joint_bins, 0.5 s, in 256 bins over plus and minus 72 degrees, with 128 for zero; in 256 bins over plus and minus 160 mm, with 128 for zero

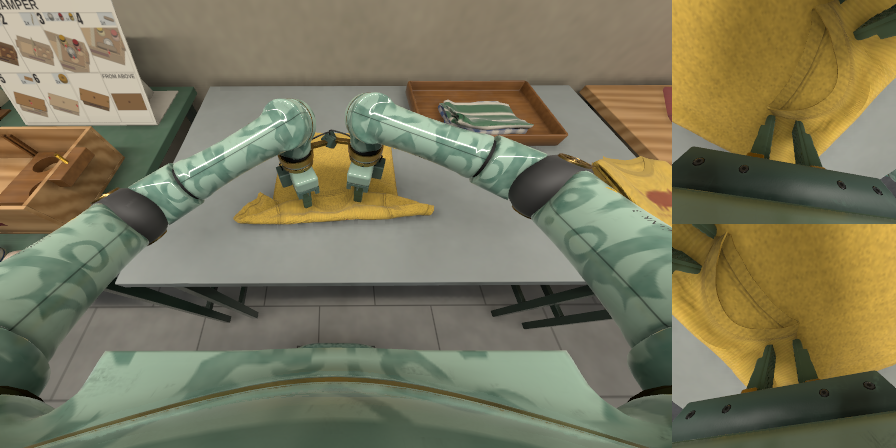R joints 78 17 -76 86 105 -116 29, 521 -60 816, 0 -1 -100, 96 -27 0, 25. L joints 67 19 -63 92 105 -129 43, 503 77 816, 0 -1 -100, -91 -40 1, 26. Torso joints 255. Base. Head 0 60. Camera 167 0 1272, 50 0 -87, 0 -100 0

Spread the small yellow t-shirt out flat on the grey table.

128 128 128 127 128 128 129 45 128 128 128 128 128 128 128 45 128 128 128 128 128 128
